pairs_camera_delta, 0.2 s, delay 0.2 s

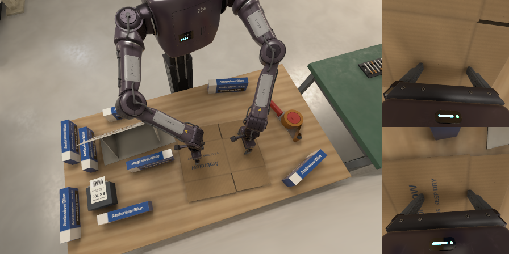R 22 145 1068, 2 38 92, -21 -90 38, 110. L 296 91 1087, 2 38 92, -21 -90 38, 110. Base. Camera 1069, -3 -38 -92

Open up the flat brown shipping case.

R: position x=+27 y=+27 z=-5 rotation rx=-0.2 ry=-3.8 rz=-9.6 grip=+1 | L: position x=+12 y=-18 z=+14 rotation rx=+0.0 ry=-3.9 rz=-9.6 | base forward=+0 left=+0 turn_left=+0.0
